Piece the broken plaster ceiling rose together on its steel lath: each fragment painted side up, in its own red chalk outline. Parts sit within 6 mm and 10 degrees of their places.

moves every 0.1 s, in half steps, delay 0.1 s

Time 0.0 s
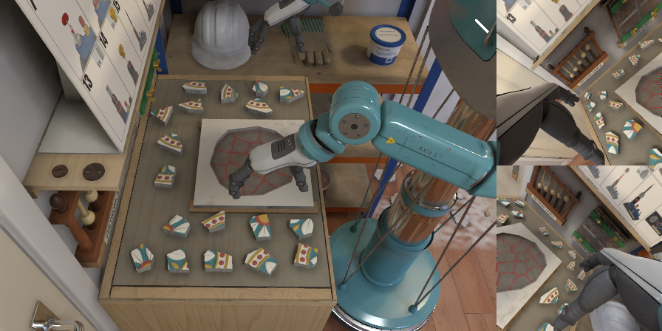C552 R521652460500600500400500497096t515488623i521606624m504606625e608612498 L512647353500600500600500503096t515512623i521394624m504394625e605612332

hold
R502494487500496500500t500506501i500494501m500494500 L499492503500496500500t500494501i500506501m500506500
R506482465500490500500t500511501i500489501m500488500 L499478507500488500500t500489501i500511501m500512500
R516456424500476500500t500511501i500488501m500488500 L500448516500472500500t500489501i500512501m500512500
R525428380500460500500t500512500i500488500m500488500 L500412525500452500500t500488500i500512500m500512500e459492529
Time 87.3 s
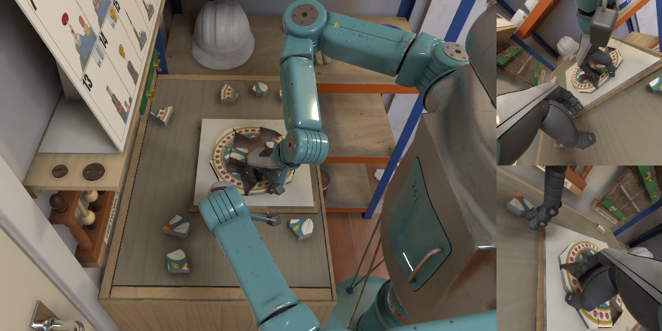C552 R513701393507600497427507568030t516524624i521568625m504570625e534629445 L491690363500600500520500402050t515486625i521421626m504421625e529638277

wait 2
Rt501506499i500497499m500498499
Rt500502500i500499500m500499500
Rt500499500i500501500m500501500
R502500499t500499500i500501500m500501500
Rt500498500i500502500m500502500
Rt500498500i500503500m500503500
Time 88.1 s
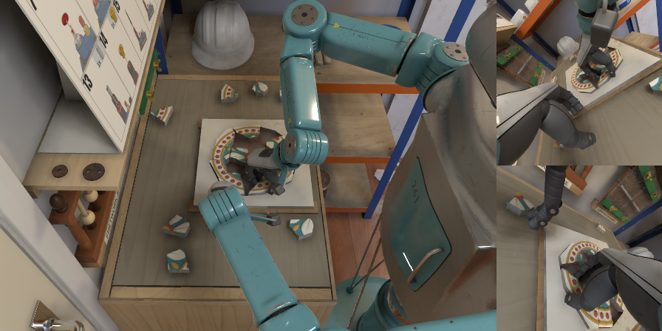C552 R513701393507600497427507568033t516522625i521569625m504572625e534629446 L491690363500600500520500402050t515486625i521421626m504421625e529638277

Rt500494500i500507500m500506500
Rt500489500i500511500m500510500
Ri500510500
Ri500507500
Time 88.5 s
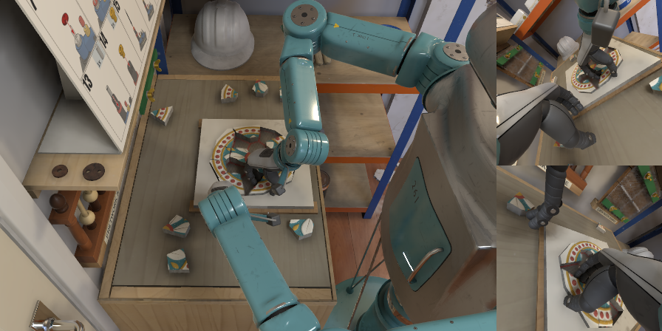C552 R513701393507600497427507568045t516517625i521576625m504578625e534629445 L491690363500600500520500402050t515486625i521421626m504421625e529638277

hold
hold
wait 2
R500496500
R500482500
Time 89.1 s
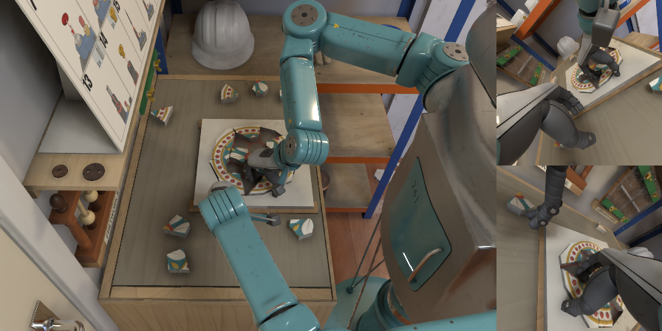C552 R513701393507600497427507568057t516511625i521583625m504583625e534629445 L491690363500600500520500402050t515486625i521421626m504421625e529638277

R499468503
R493466513
R486472530
R469480562502502504500e533478548
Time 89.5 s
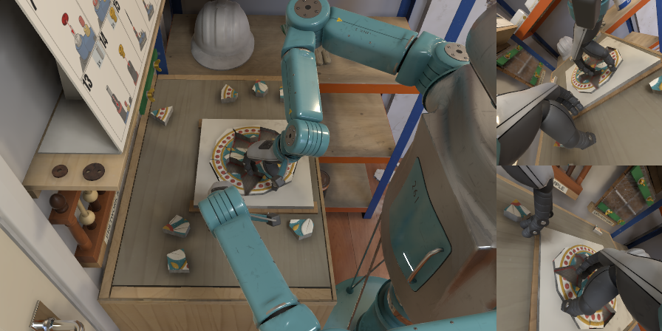C552 R512695395507600497427507568057t516511625i521583625m504583625e535626447 L491690363500600500520500402050t515486625i521421626m504421625e529638277

R454488592503502505500
R446490611503502505500
R446492615503500505500
R446492612501500506500
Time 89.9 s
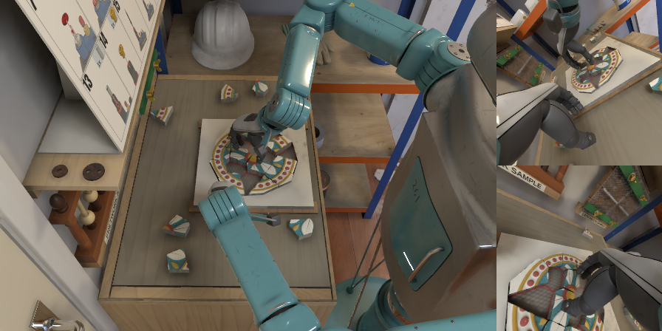C552 R502692415504600499428504569057t516511625i521583625m504583625e545624460 L491690363500600500520500402050t515486625i521421626m504421625e529638277

R449494604501502506500e555498548
R463496576503502505500
R478496544
R491498516
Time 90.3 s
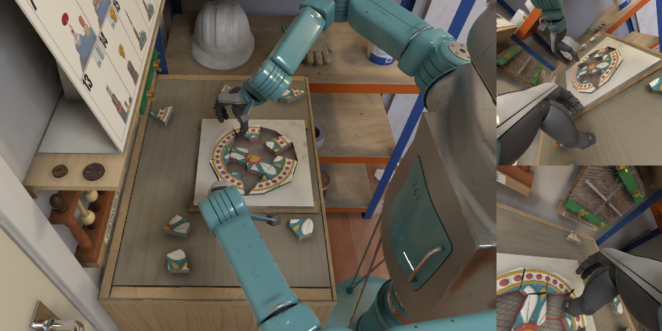C552 R493691434501600500428501570057t516511625i521583625m504583625e556624471 L491690363500600500520500402050t515486625i521421626m504421625e529638277

R497500504
R500500500
hold
R500498500 L500498500
R499488498e507520505 L500488500e504518503
R501470497e513534507 L501470502e514528509
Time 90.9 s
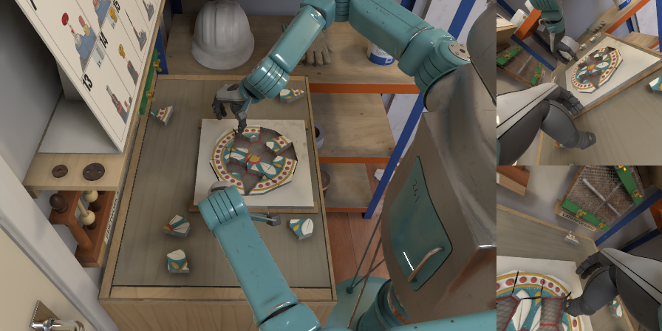C552 R492691435500600500428500570057t516511625i521583625m504583625e557624471 L491690363500600500520500402050t515486625i521421626m504421625e529638277

R503456501501500502500e518528504 L500456500e520522516
R501450502e518518500 L502450499e522506520
R500456500500500500500e513516495 L502456499e521500523
R497466499e510516490 L498466501e519498524
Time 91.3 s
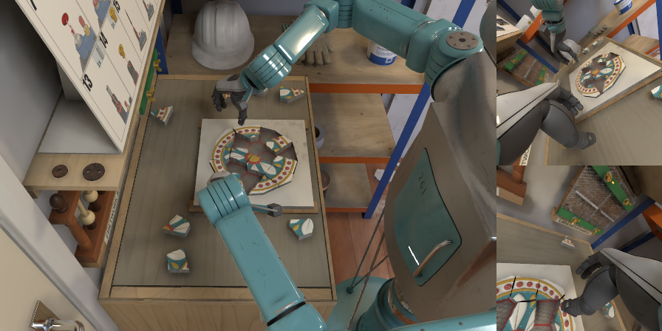C552 R493682435500600501428499570057t516511625i521583625m504583625e560629472 L492681363500600500520500402050t515486625i521421626m504421625e533642280

R498482501e510530488 L498482501e517508523
Re507534492 L500496500e510516515
hold
hold
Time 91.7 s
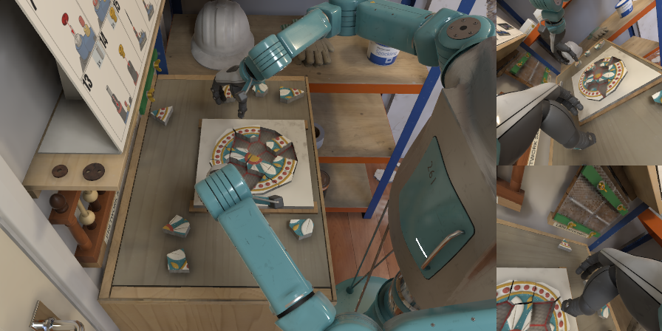C552 R492677436500600500428500570057t516511625i521583625m504583625e562635470 L492676363500600500520500402050t515486625i521421626m504421625e536643284

hold
hold
R497502486500496500500 L510502493
R490506464500488500500 L521508480
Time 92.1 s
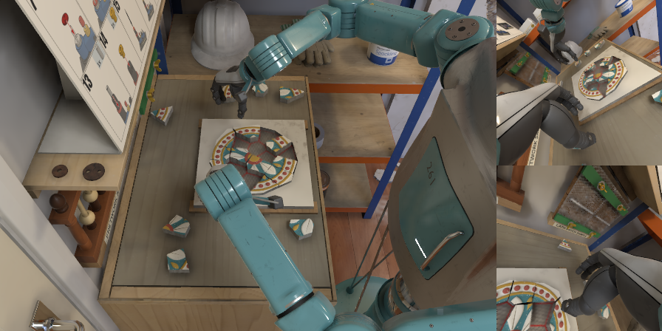C552 R492677435500600500428500570057t516511625i521583625m504583625e562635470 L491676363500600500520500402050t515486625i521421626m504421625e536644284

R478514425500476500500 L545516458
R468520393500466500500 L567522439
R465522374500462500500 L580526428
R462522369500458500500 L583528426
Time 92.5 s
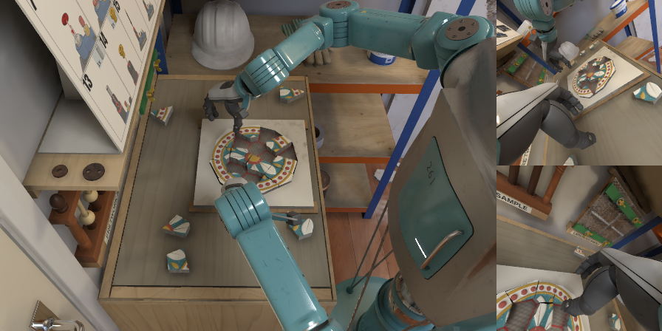C552 R488680421500600500418500557057t516511625i521583625m504583625e555639463 L500679355499600500520500402050t515486625i521421626m504421625e540649272

R462524369500458500500e447514426 L586528427
R463526370498458501500e452510423 L586528427
R463524370498458501500e457510419 L584528428
R464524368498458501500e461508414 L577524432
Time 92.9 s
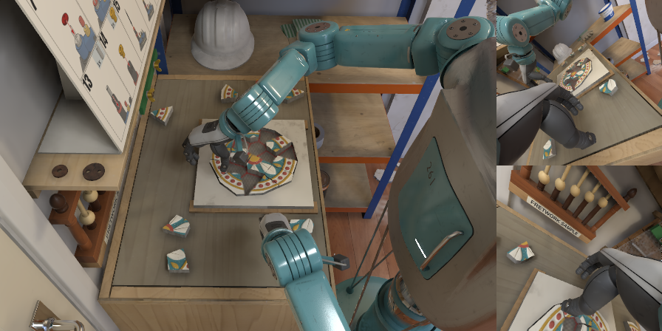C552 R479686393501600501404500530057t516511625i521583625m504583625e543643447 L518685339499600500520500402050t515486625i521421626m504421625e553655253

R462524369498458501500 L556518452
R462524369498458501500 L532512471
R462528373498458501500 L514506488
R465528383498462501500
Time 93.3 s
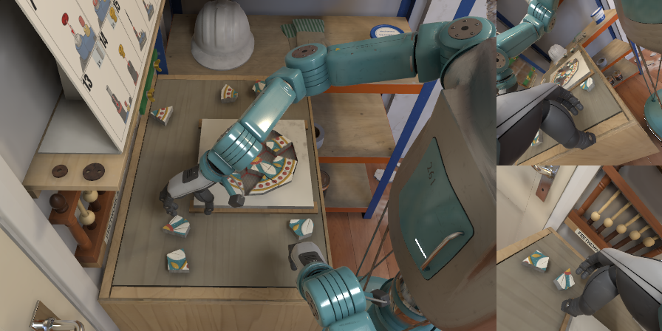C552 R471691364501600500400501499057t516511625i521583625m504583625e535644427 L531690328499600500520500402050t515486625i521421626m504421625e564655240

R475524416499472503500
R485518451499484503500
R491512480498494501500
L498500501500498500500
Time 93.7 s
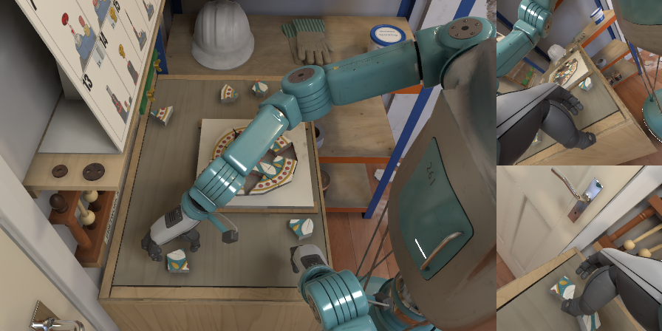C552 R465696346500600501403500477057t516511625i521583625m504583625e533644410 L531690327500600500520500402050t515486625i521421626m504421625e564655240

hold
hold
R501516502t499504500i500497500m500497500
R501530502t499507500i500495500m500495500
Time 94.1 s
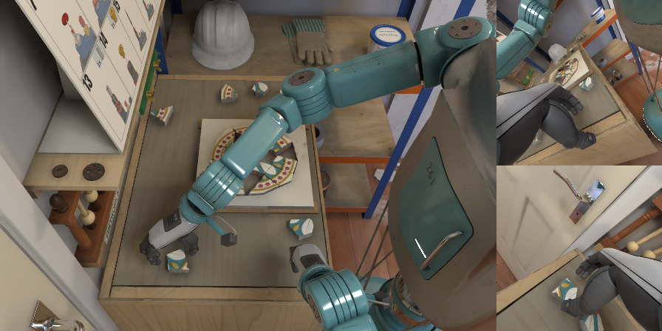C552 R465696345500600500403500477057t516511625i521583625m504583625e533645409 L531690327500600500521500402050t515486625i521421626m504421625e564655240

R501534502m500495500e504508500
R501528502500498500500t500505500i500495500m500495500
R500516500t500504500i500495500m500495500
Rt500504500i500495500m500495500
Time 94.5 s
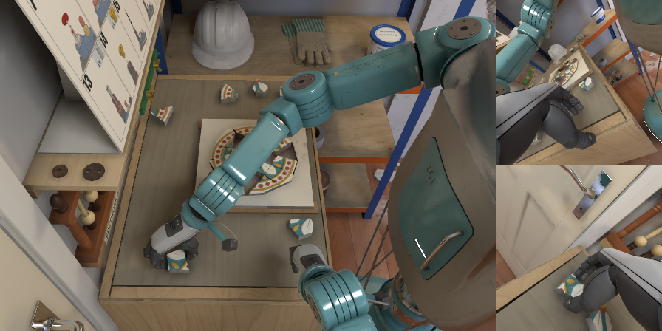C552 R465703345500600500403500476046t515517625i521578625m504578625e534646408 L531690327500600500521500402050t515486625i521421626m504421625e564655240

R500500500t500504500i500495500m500495500
Rt500504500i500495500m500495500
Rt500499500i500495500m500495500
Rt500504499i500498499m500499499
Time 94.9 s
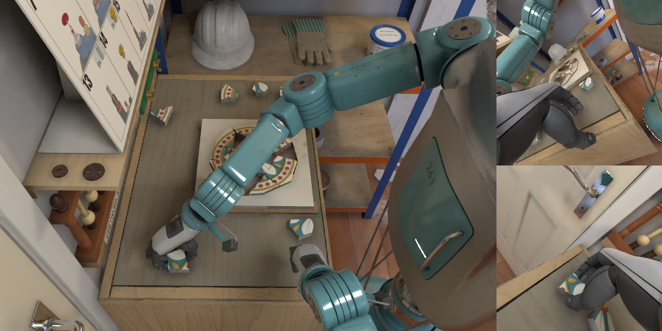C552 R465703345500600500403500476037t515520625i521573626m504572626e534647408 L531690327500600500521500402050t515486625i521421626m504421625e564655240

Rt501509498i500497499m500499499
Rt501511498
Ri500495499m500498499
Rt500508499m500497499
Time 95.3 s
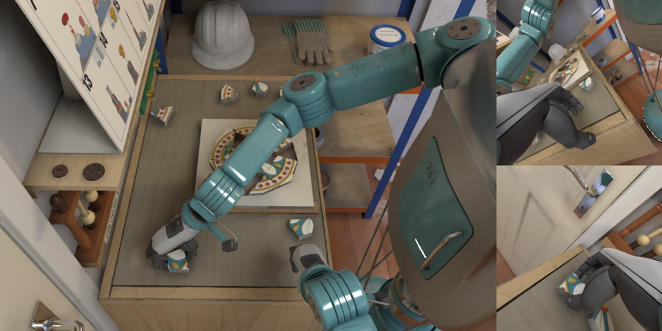C552 R465703345500600500403500476036t515521624i521572625m504572625e534647408 L531690327500600500521500402050t515486625i521421626m504421625e564655240

hold
R500496500
R500474500
R501454502
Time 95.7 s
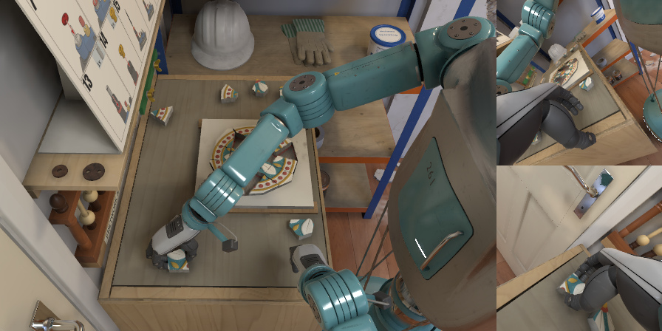C552 R465703345500600500403500476036t515521624i521572625m504572625e534647408 L531690327500600500521500402050t515486625i521421626m504421625e564655240

R510454510500490500500
R522464529500476500500
R547478559500450500500
R569490588499424498500
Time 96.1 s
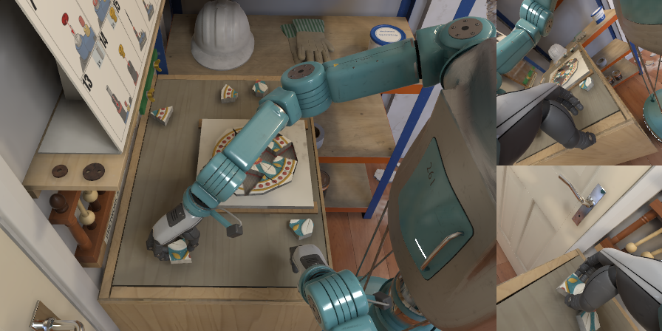C552 R467694348500600500405500468036t515521624i521572625m504572625e534644415 L531690327500600500521500402050t515486625i521421626m504421625e564655240

R579498601499412498500e539486642
R577500602499410498500
R569500599499410498500
R562502599499410498500
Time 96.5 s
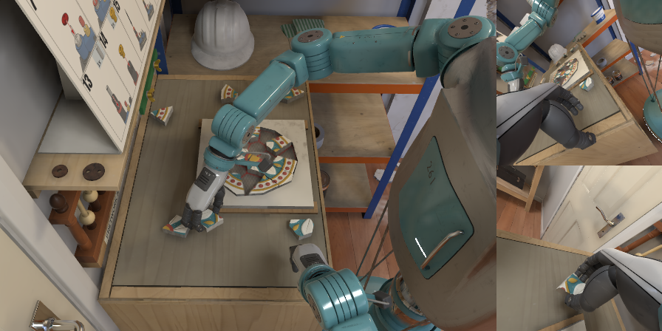C552 R483693368500600500440500420036t515521624i521572625m504572625e541642444 L531690327500600500521500402050t515486625i521421626m504421625e564655240

R552500602499410498500
R544500604501406497500
R535500604501404497500
R528500603499404498500
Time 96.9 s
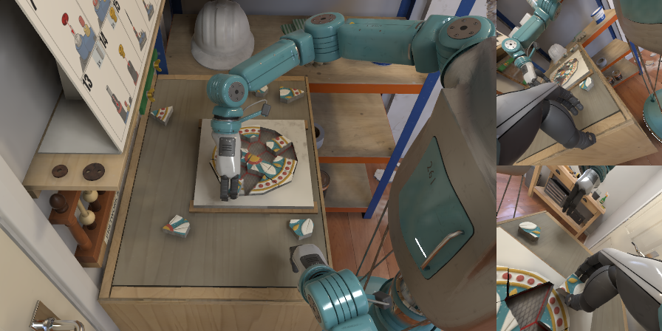C552 R495693389500600500502500400036t515521624i521572625m504572625e548640455 L531690327500600500521500402050t515486625i521421626m504421625e564655240

R519500603499402498500
R510500604502402499500
R502502601502406499500
R498504598502410499500e470476469
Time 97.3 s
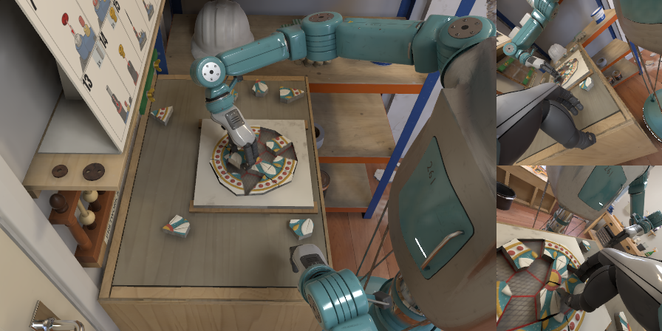C552 R499693411499600499567500426036t515521624i521572625m504572625e545638452 L531690327500600500521500402050t515486625i521421626m504421625e564655240

R497506576502428499500e476476476
R497508549502454499500e483482484
R497508524502478499500e490488490
R498504510502492499500
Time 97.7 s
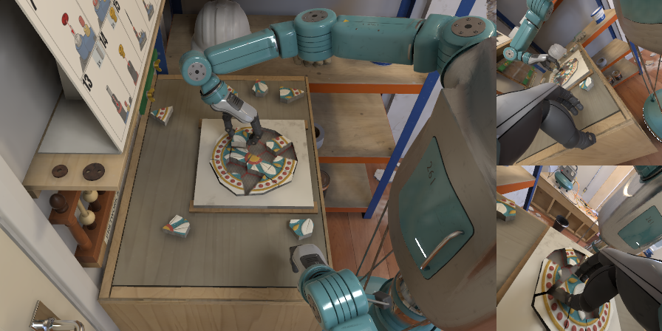C552 R499694427500600499595500469036t515521624i521572625m504572625e541634447 L531690327500600500521500402050t515486625i521421626m504421625e564655240

hold
R502500499
hold
hold
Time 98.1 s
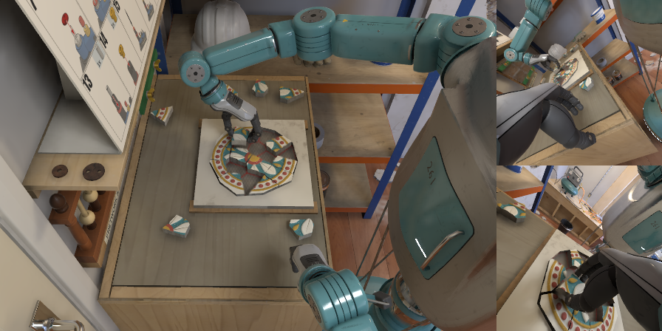C552 R499695429500600500596500473036t515521624i521572625m504572625e540633447 L531690327500600500521500402050t515486625i521421626m504421625e564655240

R498502501
R497504499503502501500
R501510497503502505500
R504516498503502514500
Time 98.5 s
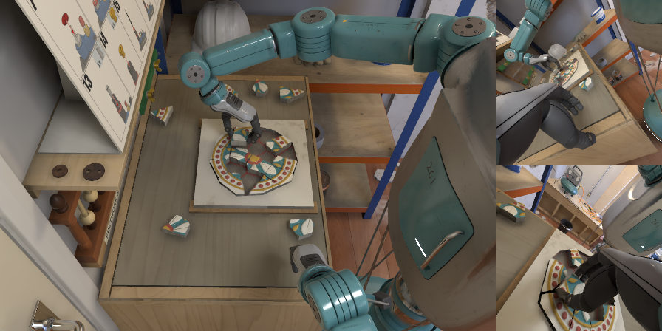C552 R499696428500600501596501472036t515521624i521572625m504572625e540633446 L531690327500600500521500402050t515486625i521421626m504421625e564655240

R507516501502500521500
R510512502502500526500
R509510500502500524500
R506510499501500520500
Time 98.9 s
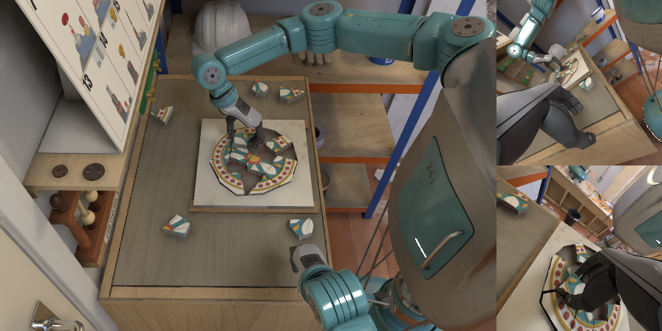C552 R500699428484599503594517472036t515521624i521572625m504572625e545634454 L531690327500600500521500402050t515486625i521421626m504421625e564655240

R504510498501500511500
R502504499500500504500
hold
hold
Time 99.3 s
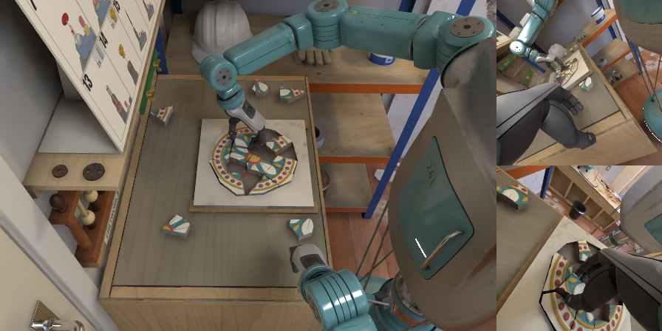C552 R500700428476597504593524472036t515521624i521572625m504572625e549634459 L531690327500600500521500402050t515486625i521421626m504421625e564655240

R498500501t501507499
R496500500t501503500i500498500m500499500
Rt500499500i500501500m500501500
R497496499
R498480501t500498500i500502500m500502500
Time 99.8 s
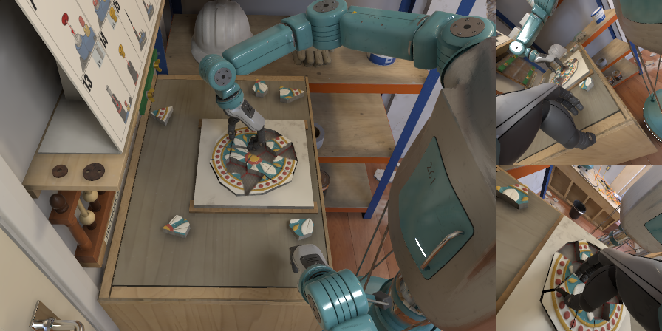C552 R500700428476597504593524472037t515520625i521573625m504572625e549634458 L531690327500600500521500402050t515486625i521421626m504421625e564655240

R498464501500502500500t500498500i500502500m500503500
R496464502500510500500t500496500i500504500m500504500
R492472506499524498500t500491500i500509500m500509500
R482484517501550497500t500486500i500514500m500513500
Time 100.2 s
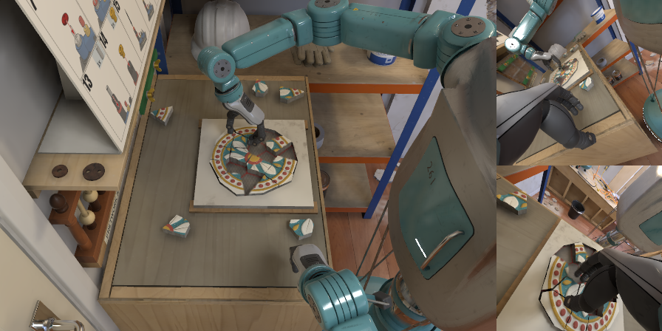C552 R499694428476597505592524469042t515518625i522575625m504576625e549632459 L531690327500600500521500402050t515486625i521421626m504421625e564655240

R472494524500574496500m500511500
R468498526498586496500m500507500e504496507
R468500529498590496500
R466498530497592499500
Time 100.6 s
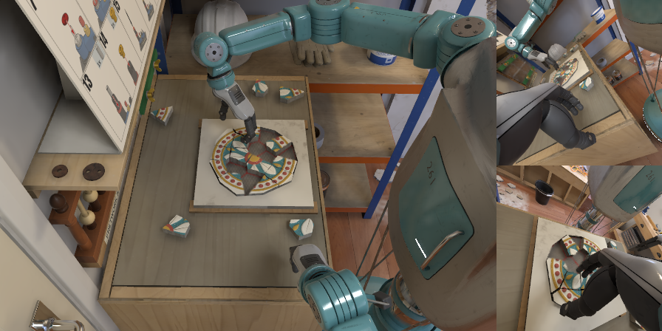C552 R494692433484598514567521429068t515505625i522589625m504588625e549631460 L531690327500600500521500402050t515486625i521421626m504421625e564655240

R466500530497592499500
R466500530497592499500
R466500530496592500500e518498522
R467500531496592500500e522492524
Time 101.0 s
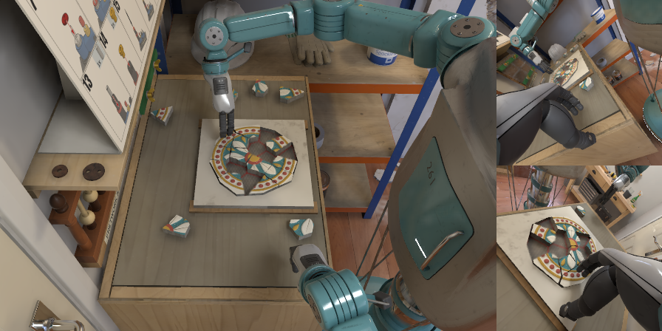C552 R487692440497598519507519402070t515504625i522589625m504589625e552632463 L531690327500600500521500402050t515486625i521421626m504421625e564655240

R467500531496590500500
R468500533496590502500
R468500533496592502500
R467500531497592504500
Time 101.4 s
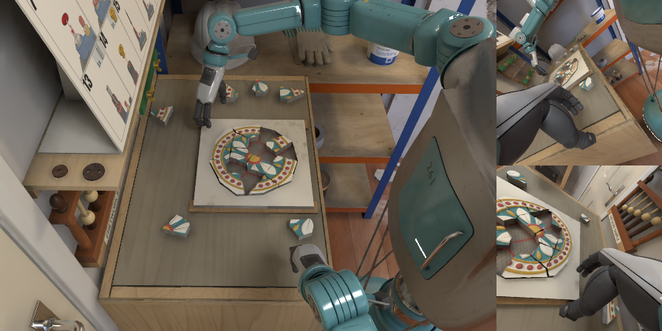C552 R481692447509599514443516419070t515504625i522589625m504589625e557631468 L531690327500600500521500402050t515486625i521421626m504421625e564655240

R467500531497592504500
R470504532497590504500
R472510528497584504500e500494500
R479518520497560504500e495500496
